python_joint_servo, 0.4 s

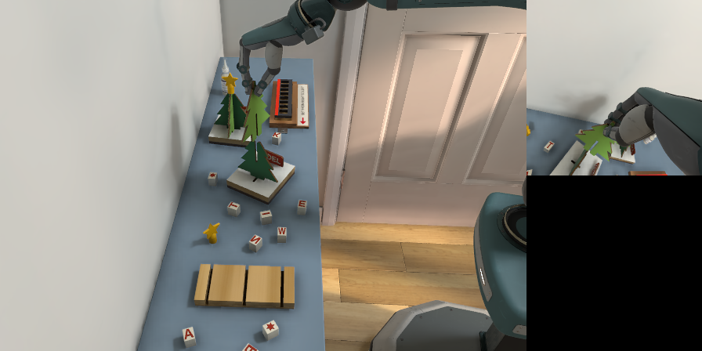R joints 2 4 94 38 15, 620 9 241, 16 16 -97, 96 -24 12, 0, tips 16 38 124, 22 52 125, 6 51 125. Torso joints 490. Base. Camera 428 679 660, 19 -71 -67, -97 -25 -1
arm.servo_j([0.026, 0.063, 1.636, 0.657, 0.269])
arm.gripper.move(0.000)
arm.move_thumb(0.016, 0.038, 0.124)
arm.move_index(0.022, 0.052, 0.125)
arm.move_middle(0.006, 0.051, 0.125)
torso.move(0.490)
base.move(0.000, 0.000, 0.000)

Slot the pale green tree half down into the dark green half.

arm.servo_j([0.024, 0.056, 1.668, 0.623, 0.271])
arm.move_thumb(0.018, 0.063, 0.112)
arm.move_index(0.020, 0.038, 0.119)
arm.move_middle(0.005, 0.038, 0.117)
